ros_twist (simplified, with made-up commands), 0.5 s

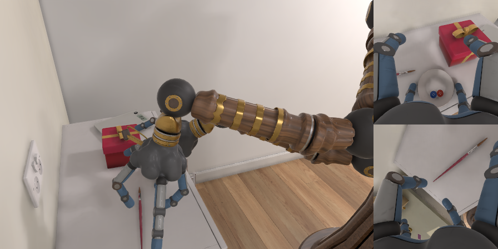R 857 -119 119, 30 4 -95, -95 13 -30, 61, tips 0 -41 173, 146 0 157, 0 39 171, -146 0 158. L 802 -372 80, 77 -31 -55, 9 -80 59, 185, tips 0 99 180, 104 0 179, 0 -105 179, -104 0 179. Camera 927 393 647, -28 -81 -51, -95 33 -1

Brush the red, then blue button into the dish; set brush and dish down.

right_twist: {linear: {x: -0.007, y: 0.013, z: 0.077}, angular: {x: 0.02, y: -0.13, z: 0.00}}
right_gripper: {position: 0.059}
right_thumb: {thumb_x: 0.000, thumb_y: 0.002, thumb_z: -0.003}
right_index: {index_x: 0.000, index_y: 0.000, index_z: 0.000}
right_middle: {middle_x: 0.000, middle_y: 0.000, middle_z: 0.000}
right_ring: {ring_x: 0.000, ring_y: 0.000, ring_z: 0.000}
left_twist: {linear: {x: -0.069, y: 0.003, z: 0.065}, angular: {x: 0.00, y: 0.00, z: 0.00}}
left_gripper: {position: 0.195}
left_thumb: {thumb_x: 0.000, thumb_y: 0.007, thumb_z: -0.002}
left_index: {index_x: 0.000, index_y: 0.000, index_z: 0.000}
left_middle: {middle_x: 0.000, middle_y: 0.000, middle_z: 0.000}
left_ring: {ring_x: 0.000, ring_y: 0.000, ring_z: 0.000}
